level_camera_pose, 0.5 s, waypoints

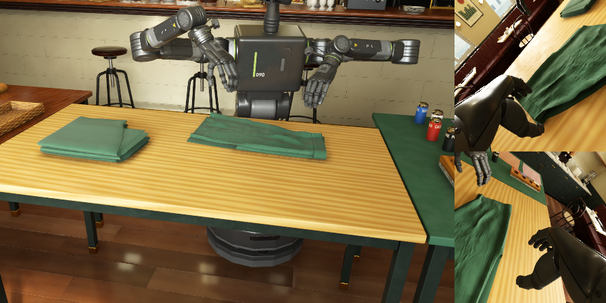R -9 336 1227, 0 100 0, 84 0 -55, 70, tips 15 4 124, 21 89 125, 4 90 125, -12 89 122, -28 90 109. L 317 431 1364, -8 99 -12, 58 14 81, 70, tips 15 -5 125, 21 -89 125, 4 -90 126, -13 -90 122, -27 -88 109. Base. Camera 1339, 1 42 91, 100 -2 0
R498584557500600500584500445070t500500500i500500500m500500500r500500500l500500500 L579608591492599488558514581070t500500500i500500500m500500500r500500500l500500500 B500500500

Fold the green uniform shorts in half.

R512587555500600500584500445054t500509500i500492500m500491500r500492500l500496500 L581608588492599490568513572051t500484499i500510500m500507499r500510500l499506500
